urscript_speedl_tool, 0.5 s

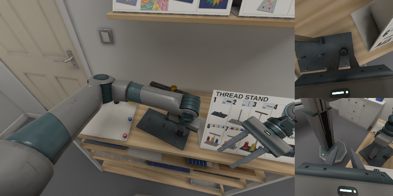R 294 480 166, -72 64 -28, -36 0 93, 49. L 173 584 334, 10 98 18, 87 0 -49, 31. Base. Head 6 45. Camera 626, 0 71 70, 100 0 0

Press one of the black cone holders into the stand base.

speedl(in_tool([0.001, 0.000, 0.000, 0.00, 0.00, 0.00]), a=5) # right
rq_move(158) # right
speedl(in_tool([0.001, 0.001, 0.000, 0.00, 0.00, 0.00]), a=5) # left
rq_move(160) # left
set_base([0.000, 0.000, 0.000])
set_head([0.00, 0.00])
